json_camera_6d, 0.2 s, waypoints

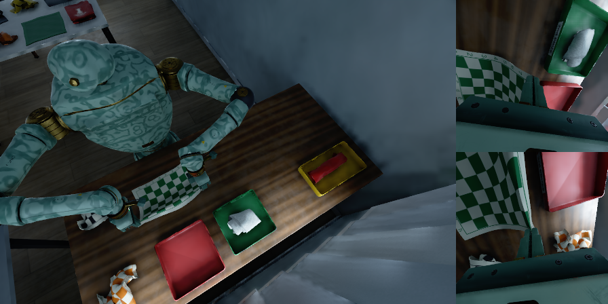R -362 280 813, 14 61 78, 48 65 -60, 3. L -102 143 876, 13 62 77, 49 64 -60, 2. Base. Camera 1005, 0 -42 -91
{"right": {"position": [-0.362, 0.280, 0.813], "rotation": [0.867, -0.455, 0.202, 0.477, 0.646, -0.595], "gripper": 0.003}, "left": {"position": [-0.102, 0.143, 0.876], "rotation": [0.864, -0.455, 0.216, 0.486, 0.638, -0.597], "gripper": 0.002}, "base": [0.000, 0.000, 0.000]}

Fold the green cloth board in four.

{"right": {"position": [-0.362, 0.273, 0.797], "rotation": [0.868, -0.455, 0.200, 0.472, 0.626, -0.621], "gripper": 0.004}, "left": {"position": [-0.101, 0.136, 0.861], "rotation": [0.864, -0.455, 0.216, 0.480, 0.616, -0.624], "gripper": 0.003}, "base": [0.000, 0.000, 0.000]}
